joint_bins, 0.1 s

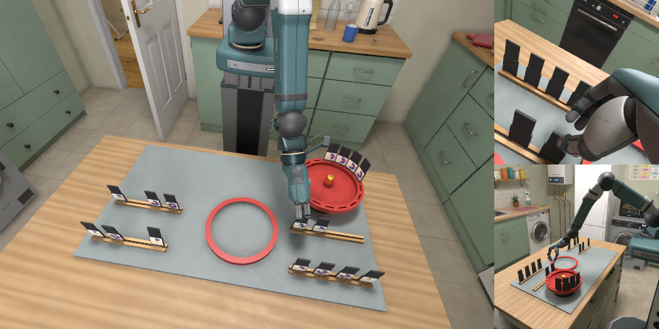R joints -22 51 104 -15 28, 613 253 933, 0 31 -95, 100 -1 0, 18, tips 15 31 125, 21 63 125, 4 63 125. Torso joints 764. Base. Camera 1002 129 1479, -69 -7 -72, -15 99 5

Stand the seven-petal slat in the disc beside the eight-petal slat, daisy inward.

128 131 126 127 128 47 128 128 128 128 128 128 128 128 128 128 128 128 128
